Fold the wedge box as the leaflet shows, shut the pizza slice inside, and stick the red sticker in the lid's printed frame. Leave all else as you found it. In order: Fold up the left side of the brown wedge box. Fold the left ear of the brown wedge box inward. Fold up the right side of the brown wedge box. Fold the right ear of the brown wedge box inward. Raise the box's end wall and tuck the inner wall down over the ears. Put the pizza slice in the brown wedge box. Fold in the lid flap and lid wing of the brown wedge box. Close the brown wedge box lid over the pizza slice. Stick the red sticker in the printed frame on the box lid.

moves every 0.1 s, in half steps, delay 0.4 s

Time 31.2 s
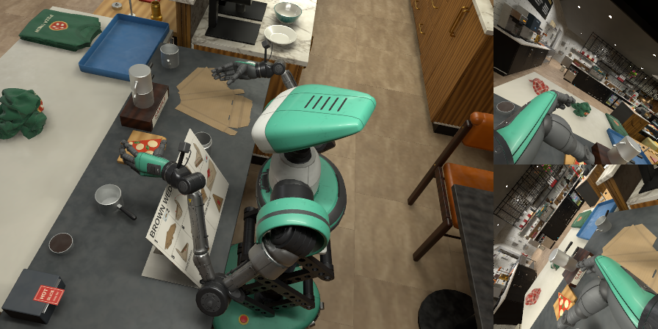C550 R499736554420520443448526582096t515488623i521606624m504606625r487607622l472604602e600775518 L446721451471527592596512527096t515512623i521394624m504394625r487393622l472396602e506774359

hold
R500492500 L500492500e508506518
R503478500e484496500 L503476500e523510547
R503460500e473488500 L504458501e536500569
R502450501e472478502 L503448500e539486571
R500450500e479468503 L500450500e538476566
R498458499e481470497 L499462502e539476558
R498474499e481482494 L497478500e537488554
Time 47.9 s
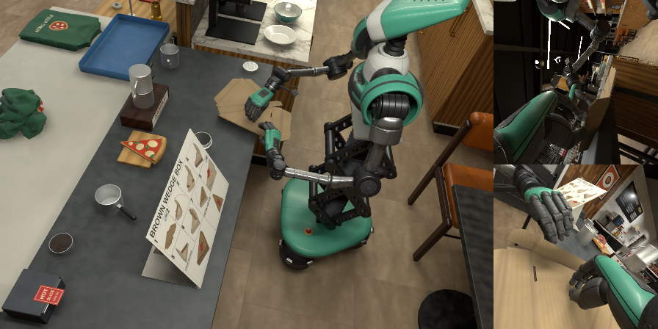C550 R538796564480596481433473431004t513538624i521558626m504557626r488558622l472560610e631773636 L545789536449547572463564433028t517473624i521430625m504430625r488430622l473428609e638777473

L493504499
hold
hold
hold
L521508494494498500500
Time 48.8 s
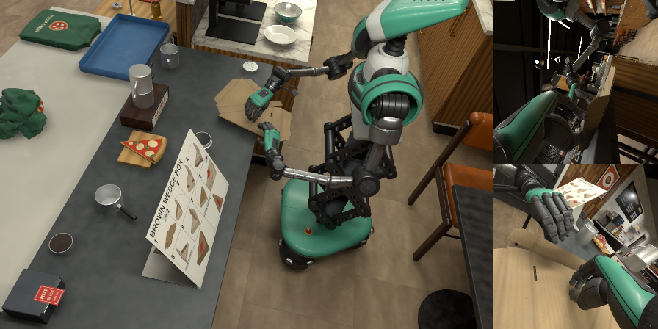C550 R538796564480596481433473431004t514538623i521558626m504557626r488558622l472560610e631773637 L545789536449548572464563432031t515476625i521430625m504430625r488430622l473428609e639777472

L546498527471492496500e547476467
L527488548466490497500e519480469
L505486558464488498500
L478490558464488498500
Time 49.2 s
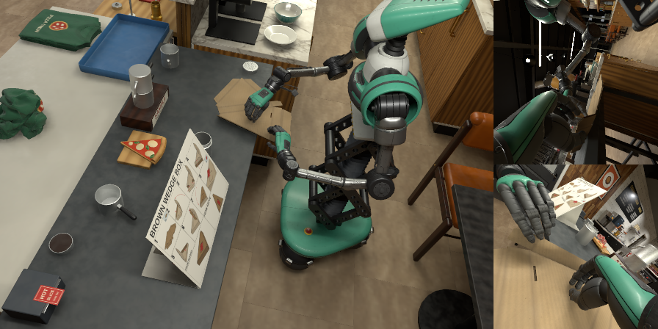C550 R538796564480596481433473431004t513538623i521558626m504557626r488558622l472560610e631773637 L558793534447556563468555423031t515476625i521430625m504430625r488430622l473428609e653774468

Rt508476504 L459496549464488498500t500497499
L450504530464488498500t500497499
L451510516467488498500t499497499
Rt508477504 L468508503479492497500
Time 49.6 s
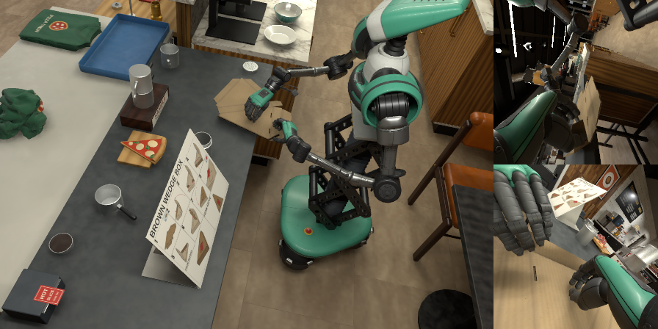C550 R538796564480596481433473431004t513538623i521558626m504557626r488558622l472560610e631773637 L560791544444571543475535410033t515478625i521430625m504430625r488430622l473428609e652772464

L487500499
L507482501495500496500
L517460505492502493500t500501501e488502505
L517436505488504487500e460502510
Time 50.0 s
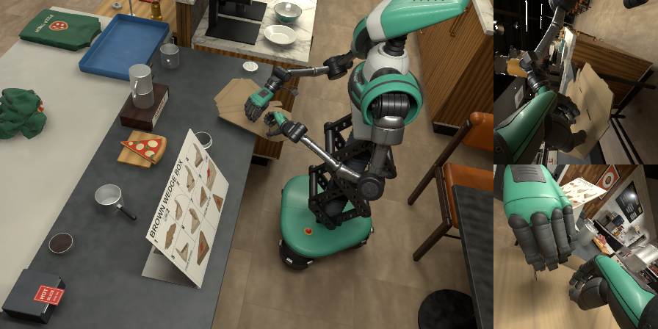C550 R538796564480596481433473431004t514538623i521558626m504557626r488558622l472560610e631773636 L551792548443579523483515403030t515475624i521430625m504430625r488430622l473428609e639774467

Rt509478504 L510428504485504481500t500502501
L503450500488502487500t500501500
L500480500
L498500499500500497500
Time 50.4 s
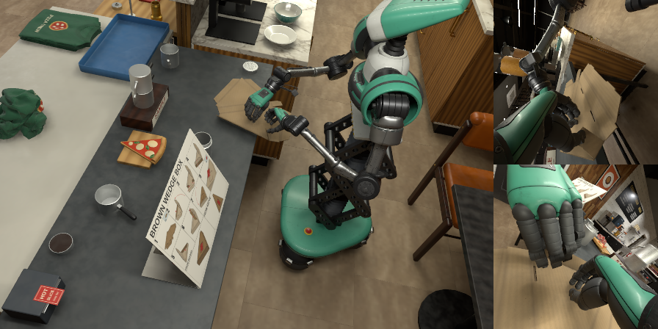C550 R538796564480596481433473431004t513538623i521558626m504557626r488558622l472560610e631773636 L554785548446582519482511402030t515475624i521430625m504430625r488430622l473428609e636774468

hold
Rt509479505 L496500499
hold
hold
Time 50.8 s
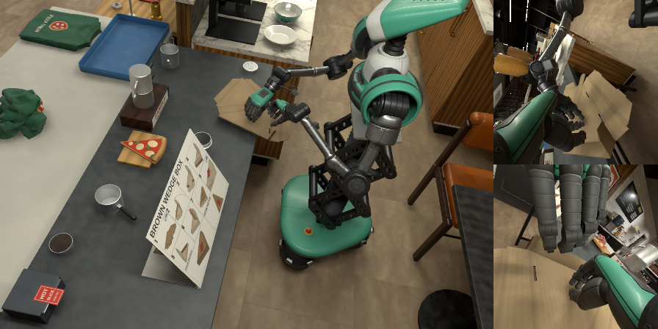C550 R538796564480596481433473431004t514538623i521558626m504557626r488558622l472560610e631773637 L556779548451586515482507402031t515476624i521430625m504430625r488430622l473428609e629774469

R509494505 Lt500503500i500497500m500497500r500496500l500497500
R511452515500500497500t508478503 L493502499498500499500t500509500i500491500m500491500r500491500l500491500
R515422534495500506500 L483498501492502493500t500514500i500486500m500486500r500488500l500486500
R523418552488498516500t496506499 L476496503489504488500t500517500i500483500m500484500r500486500l500486500
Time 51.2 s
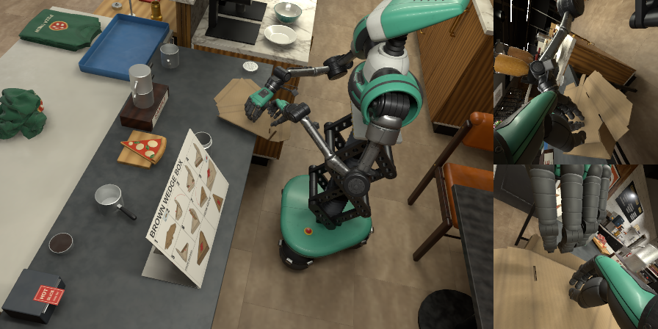C550 R538796564480596481433473431003t514539624i521558626m504557626r488558622l472560610e631773637 L556779548452586515482507402031t515476624i521430625m504430625r488430622l473428609e628774469

R537446567482496524500t494515498 L473494506486504485500m500488500r500488500
R544472574479496530500t494516497 L471494506485502484500
R547488576478496531500e612464569 L469494505485504484500l500497499
R547492576477494533500e608448568 L468496503486504482500
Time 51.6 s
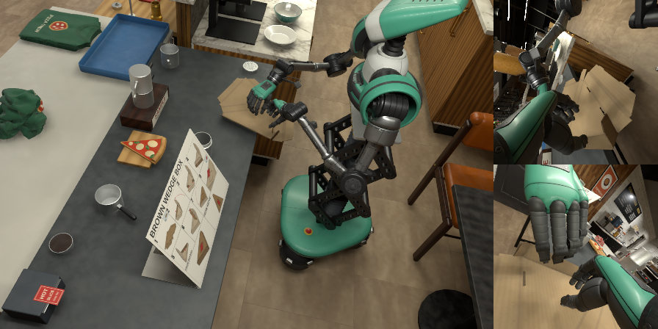C550 R541784570477595478434468431023t521520627i521558626m504557626r488558622l472560610e633771643 L553779548456589512481504402057t515489625i521417626m504417625r488418622l472414609e623773470

R546494575477494533500t500502500e601450552 L468496503486504482500
R545494576478496531500t500501500e604482503 L468496503485502484500
R543494578478498531500e603522447 L468496503485504484500
R543494578477496533500e592540413 L469496502485504484500
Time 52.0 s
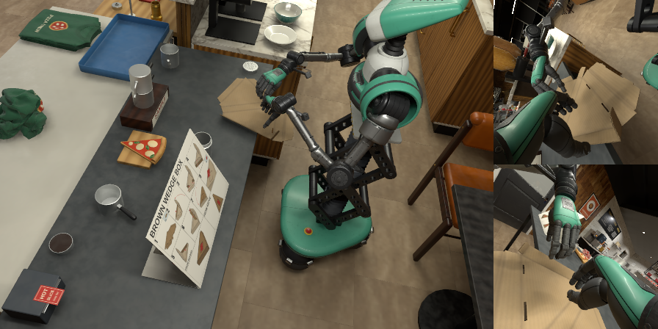C550 R549779584459584463446446436007t515535624i521558626m504557626r488558622l472560610e654764657 L547778549466594504478497402071t515496624i521410625m504410625r487410622l472409608e610770475

R545494576475496534500e569540409 L470496503485504484500
R544496574475496534500 L468496503486502485500
R540508567477496533500 L468500506486504485500
R532522555477494533500 L468502506486504485500e456464525
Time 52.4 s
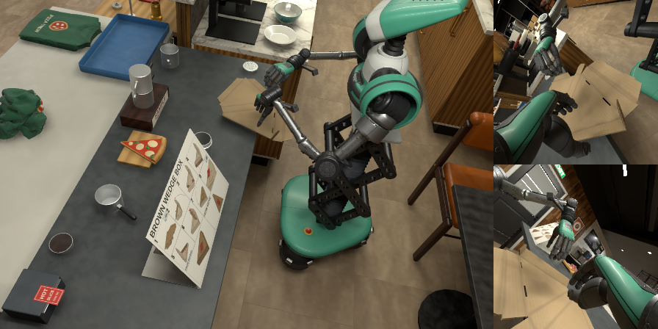C550 R557777599444566450461426445006t515536624i521558626m504557626r488558622l472560610e674764651 L541777549478597495475489404071t515496624i521410625m504410625r487410622l472408608e599765481

R519554530477494533500 L472514507486504485500e461462517
R506582505477494533500 L476524506489502488500e472472513
R496604486477496533500 L488534505
R493604481478496531500 L496536505498500499500
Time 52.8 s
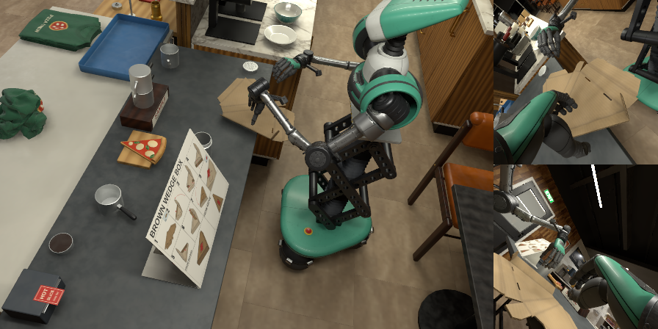C550 R565777612433543440481411458006t515536624i521558626m504557626r488558622l472560610e680771637 L535777549488598485471482406071t515496624i521410625m504410625r487410622l472408608e589759487

R495568482486496522500 L500524503
R498528490
hold
hold
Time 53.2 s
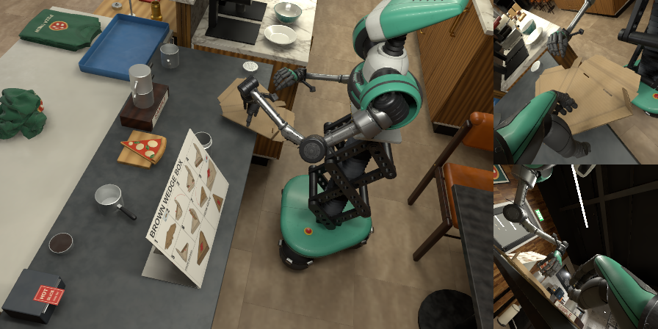C550 R565794612428517433503404473006t515536624i521558626m504557626r488558622l472560610e667778626 L532783550493598480469479407071t515496624i521410625m504410625r487410622l472408608e586756489

hold
hold
L500500500
L503498500
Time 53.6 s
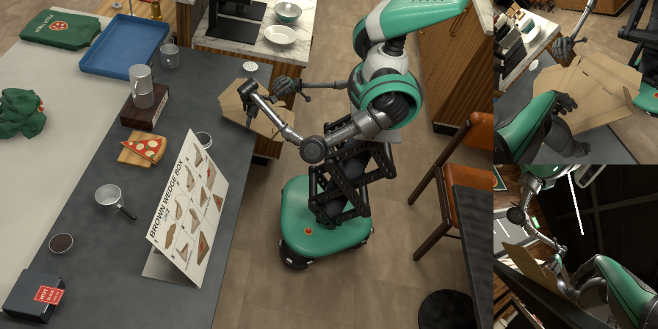C550 R564797610428512432508403475006t515536624i521557626m504557626r488558622l472560610e663779625 L532784551493598480469479407071t515496624i521410625m504410625r487410622l472408608e587756489

L504498501
hold
hold
hold
Rt500495500i500505500m500506500r500505500l500505500 L507510504
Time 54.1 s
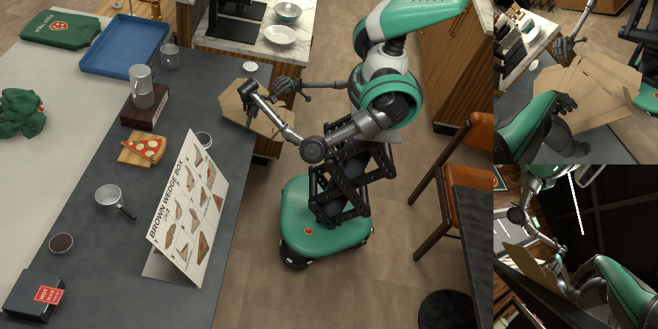C550 R564798610428512432507403475006t515536624i521557626m504557626r488558622l472560610e663779625 L533784551493598480469479407071t515496624i521410625m504410625r487410622l472408608e587756489

Rt500489500i500511500m500511500r500511500l500510500 L514520505500502500500
Rt500484500i500516500m500515500l499513500 L519528506500504500500
Rt500484500i500515500m500515500r500513500l499515500 L516528506
Ri500510500r500510500l501511499 L510530506
Rr500508500 L505530504
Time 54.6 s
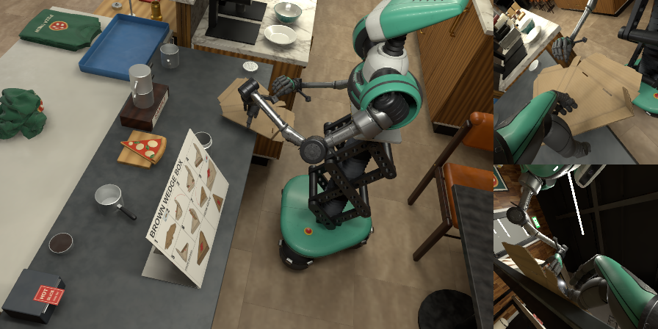C550 R564798610428512432507403475010t515534624i521560625m504560625r488560622l472562610e663779625 L534785551493598480469479407071t515496624i521410625m504410625r487410622l472408608e588757489

L500520503
hold
hold
hold
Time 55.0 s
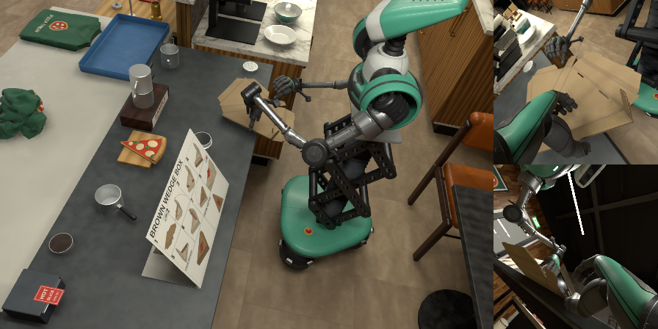C550 R564798610428512432507403475043t515518625i521576626m504576625r487575622l472579609e663779625 L536791552493598481467479408071t515496624i521410625m504410625r487410622l472408608e590760489

hold
L501504498
L500510497
L500514497
L500516497
L498518496
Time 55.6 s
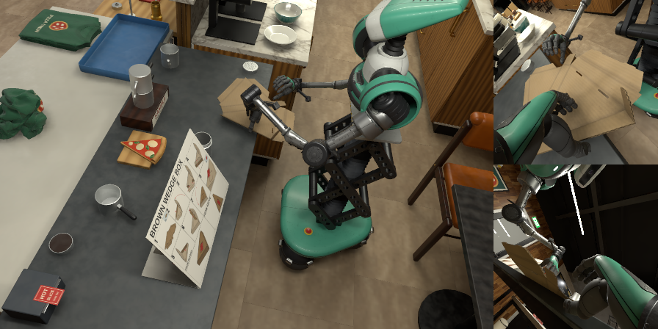C550 R564798610428512432507403475045t515516624i521577626m504577625r487577622l473580609e663779625 L536793553493598481467479408071t515496624i521410625m504410625r487410622l472408608e590760489

L500520494498498499500
L502522494496486499500
L508524494494474500500
L511524494494466500500
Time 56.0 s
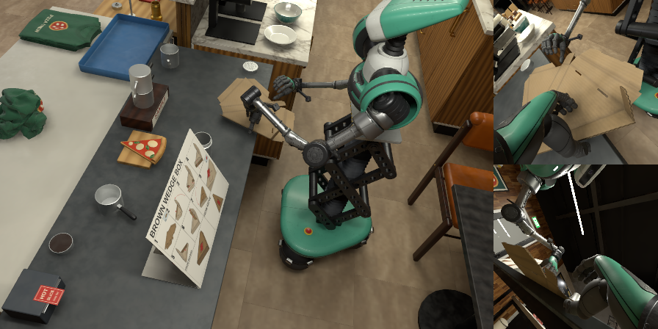C550 R565797610428512432507403475045t515516624i521577626m504577625r487577622l473580609e663779625 L536794553492598482467480408070t515496624i521411625m504411625r487410622l472408608e591760488

L511524494493464499500m500498501
L511524494493464499500i499496500m500498501
L511524496492464501500i499495500
L511526496492462501500i499493500
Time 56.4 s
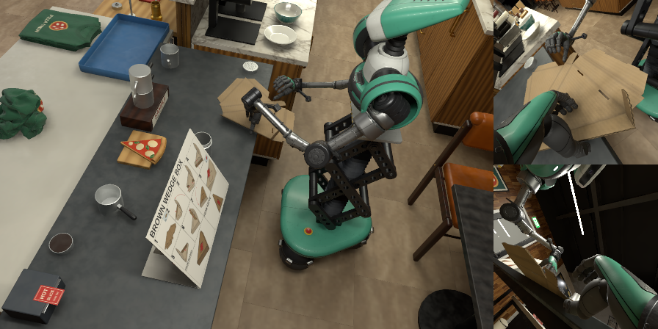C550 R565797610428512432508403475045t515516624i521577626m504577625r487577622l473580609e663779625 L537794552495598483478482404069t515496624i521413625m504411625r487410622l472408608e593762487

L513526498491462498500t503498500
L513526498491462498500i499490500m499499502
L513526501491462498500t504497501i499489500
L511526502491462498500t505496501i499488500
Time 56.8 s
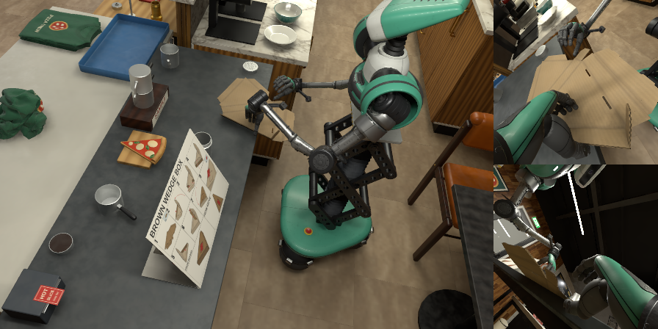C550 R565797610428512432508404475045t515516624i521577626m504577625r487577622l473580609e663779625 L539795552499598483501483402070t513498624i522415625m504410624r487410622l472408608e598766484

L511526502491464495500i499486499
L507528501491476495500t506496501i499485499m498500502
L506528500t507496500i499484498
Li500484498
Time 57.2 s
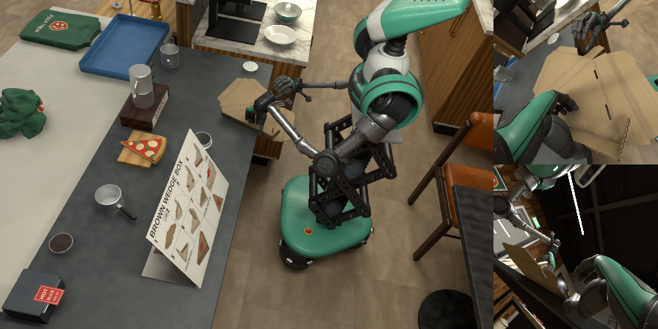C550 R565797610428512432508404475045t515516624i521577626m504577625r487577622l473580609e663779625 L542794553503599484525483405070t512498624i521416626m505409625r487410622l472408608e602768484

L503528497t508497500i500483497m498501502
L503528497491496495500i501484498
Li501485498
Lt508497501
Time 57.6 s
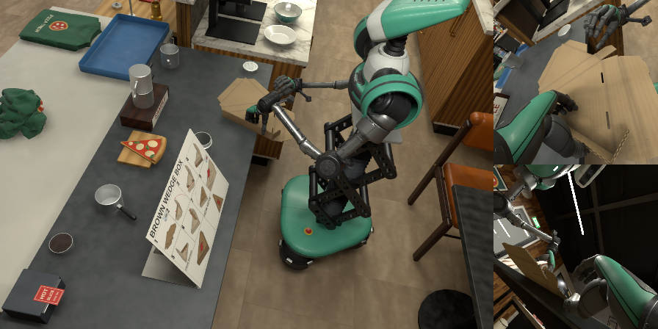C550 R565797610428512432508404475045t515516624i521577626m504577625r487577622l473580609e663779625 L543794553506599484537483408069t512496624i520414626m505409625r487410622l472408608e604769484

R496500499 Lt509497501i501490498m497501502
R482502479498502499500 Li501491499
R465502456500502500500e486506482 Li501493499
R460486449509502502500e493504486 Lt504496501i500502501m499500501r500503500l500503501
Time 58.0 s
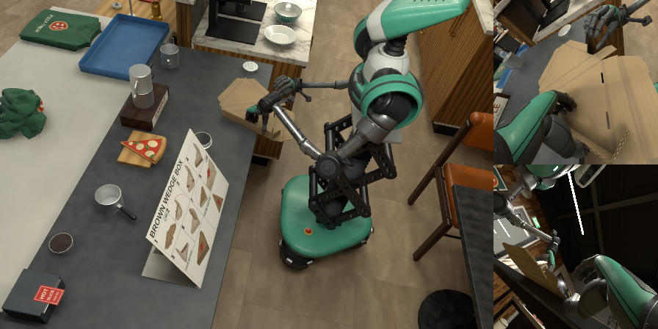C550 R565797610428512432508404475045t515516624i521577626m504577625r487577622l473580609e663779625 L543794553505599485537484408073t513496624i520407625m505410625r487410622l472408608e604770484

R468464458520502504500e510498498 Lt502491500i500508501m500502500r500504500l500504501
R483448471530502508500 Lt502484500i500512501m500503500
R492444479537500509500 Lt502477498i500516501m500505499
R494450476539500510500 Lt503480499i500515501
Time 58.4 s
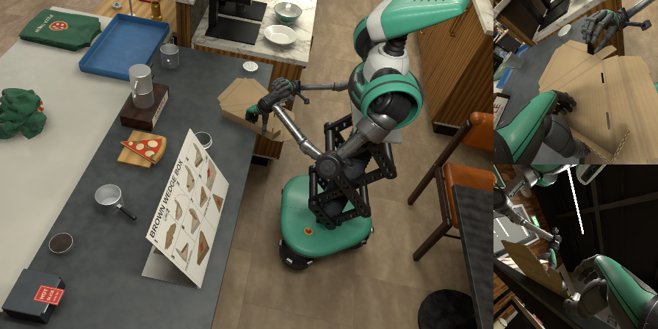C550 R560797603427513433508404473045t515516625i521577626m504577625r487577622l473580609e662780623 L542794553505599485537484408075t514497624i521403625m504411625r488411622l472408608e604770484

R491458471539500510500t499509500 Lt504485500i500513502r500501500l500501500
R494468465538500512500t499513500 Lt504492500i500511501m500499500
R492474461539498513500t498518499 Lt504496501i501510502m500498501r500501500
R494480455539498513500t499521499 Lt504498500i501509501m500497501
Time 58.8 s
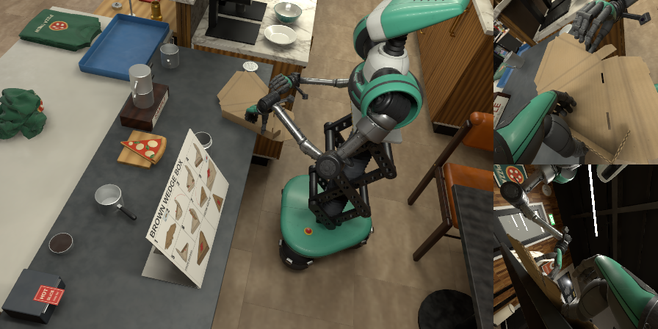C550 R558787599426525438512414451055t516507625i521577626m504577625r487577622l473580609e667778626 L542794554505599485538484409067t511491624i521403624m504415625r488414622l472412609e604770484

R494484449539498513500t499523498e503492524 Lt503499500i502507501
R497488446538498512500t500524498 Lt503498500i502505501
R497494446539496510500t500524498 L508528497t502497500m500498500
R501500445539496510500t501524497 Lt502497500i503503501
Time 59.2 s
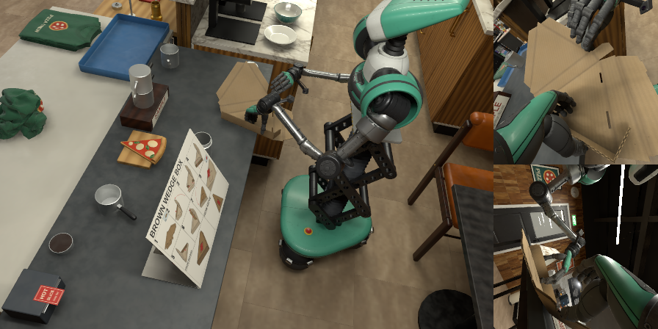C550 R557783593423535447518431429057t515505624i521577626m504577625r487577622l473580609e669777629 L542794553505599485539484409069t512494624i519405625m504414625r488415622l472413609e604770483

R504506445538496512500t501523497
R502506459525496508500t500521497 Li504502501
L510530498
R496508510t501512498 Lt502497500
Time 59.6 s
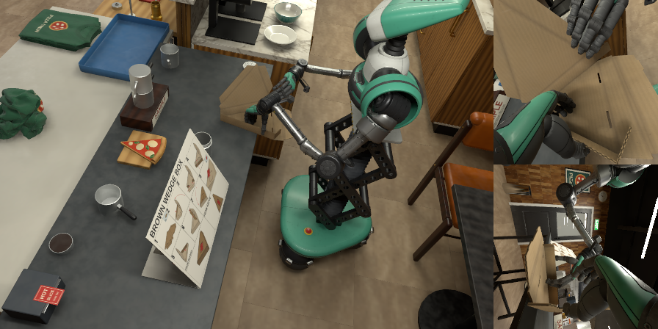C550 R558782584420543458522455413048t515514624i521577626m504577625r487577622l473580609e671775635 L542795553505599485539484409072t513497624i517407624m504413625r488415622l472413609e604770483

R495514536493498499500t501511498l498499501
R500524548491498498500t502508499
R509532548490498496500t504501500 Lt503497501
R521540540490498496500t504497501
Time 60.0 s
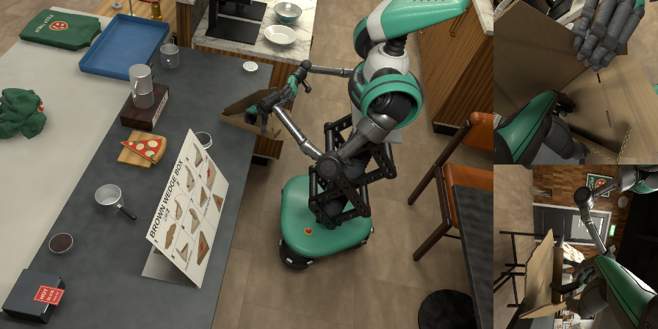C550 R559783580418544462524466409038t514524623i521577626m504577625r487577622l474580609e671774636 L542795553505599485539485409072t512497624i517407624m504413625r488415622l472413609e605770483

R527544529490500496500t501489502l501500500
R522534517t499488502
Rt499490501
Rt500493500
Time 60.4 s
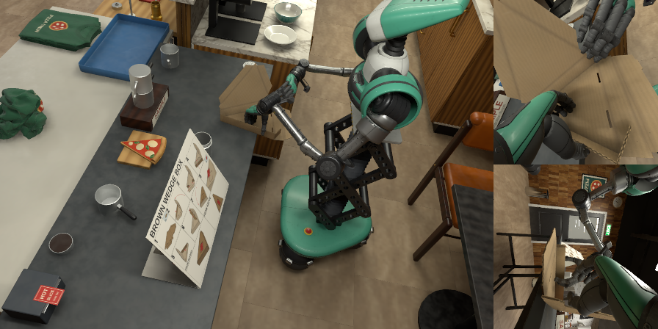C550 R561788589419543459524460411032t516530623i521577626m504577625r487577622l472579610e674773636 L542795553505599486539485409073t513497624i517407624m504413625r488415622l472413609e605770483

R496502502t500494500
Rt500494500
hold
hold
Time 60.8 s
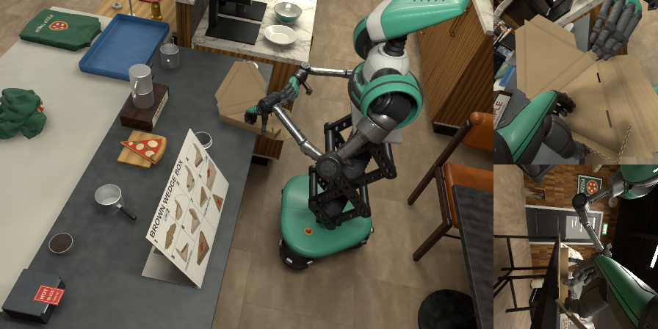C550 R564792591420542458524458412043t515519624i521577626m504577625r487577622l473580610e677773634 L542795553505599486539485409073t513497624i517406624m504413625r488415622l472413609e605770483

R521504503501504498500t500496500
R544506499504510495500
R551502484507516495500
R539490471507520495500t500500501
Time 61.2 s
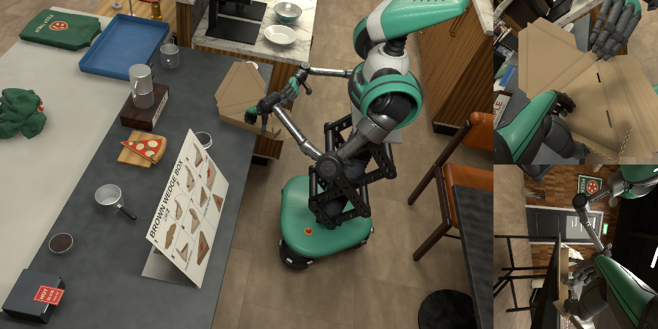C550 R564792591420543458524458412046t515516624i521577626m504577625r487577622l473580610e677773634 L542795553505599486539485409073t513497624i517406624m504413625r488415622l472413609e605770483

R513480458508520494500t500502500
R487476454508520494500t500503500
R462480461508520494500
R450488472507520495500
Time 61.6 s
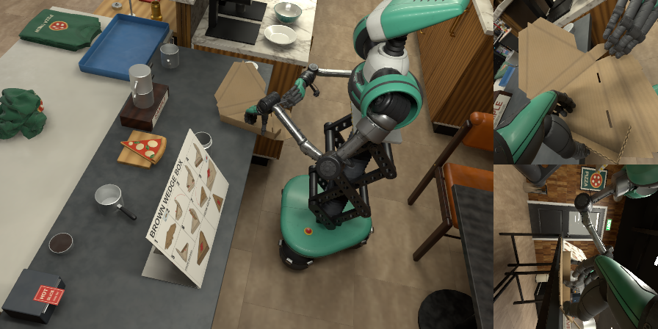C550 R572792588417546468514461409049t515513624i521577626m504577625r487577622l473580610e689768631 L542795553505599486539485409073t513498624i517407624m504413625r488415622l472413609e605770483

R444500488508522494500t500501500
R445510499508522494500
R462510504505514497500
R489502501
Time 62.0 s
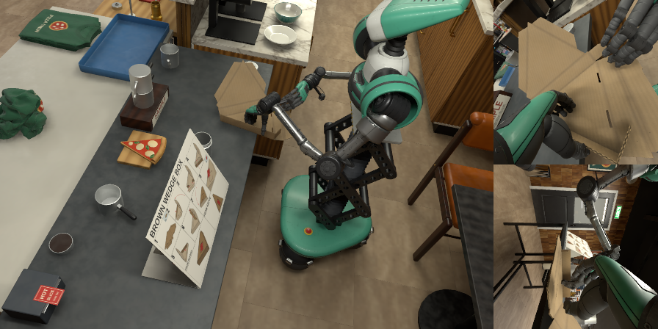C550 R567789581416551482499466406046t515516624i521577626m504577625r487577622l473580610e688770628 L542795553505599486539485409073t513498624i517407624m504413625r488415622l472413609e605770483

R521490489
R542480476
R554480465e554474475
R556484464
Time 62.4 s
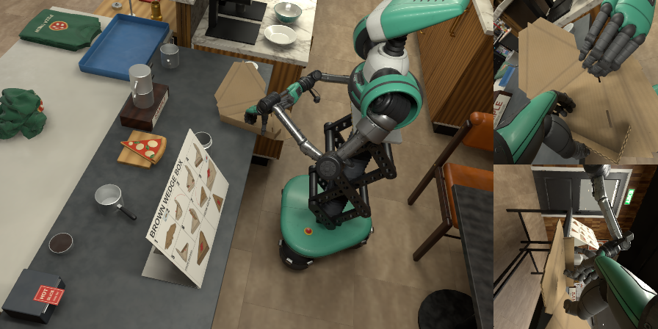C550 R560790581416553493489470405046t515516624i521577626m504577625r487577622l473580610e683773623 L542795553505599486539485409073t513498624i517407624m504413625r488415622l472413609e605770483

R562488475
R563488492
R543494500
R514498502
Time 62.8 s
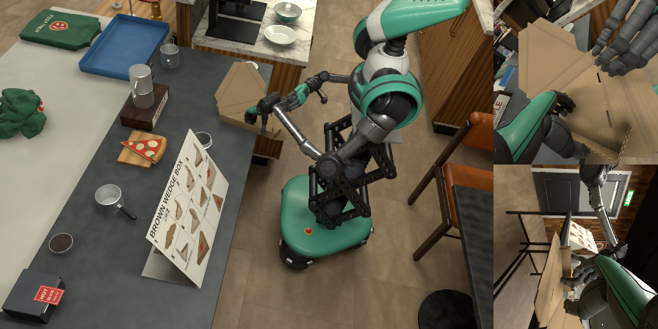C550 R570786575416553493489470405046t515516624i521577626m504577625r487577622l473580610e693769619 L542795553505599486539485409073t513498624i517407624m504413625r488415622l472413609e605770483

hold
hold
hold
R497502503
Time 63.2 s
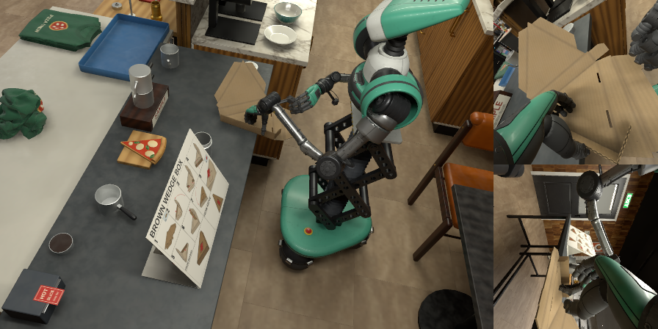C550 R579784574416553493489470405046t515516624i521577626m504577625r487577622l473580610e701762622 L542795553505599486539485409073t513498624i517407624m504413625r488415622l472413609e605770483

R496502505
R496502505
hold
hold
R485500524498486496500t500503500i500497500m500497500r500497500l500499500e473514537
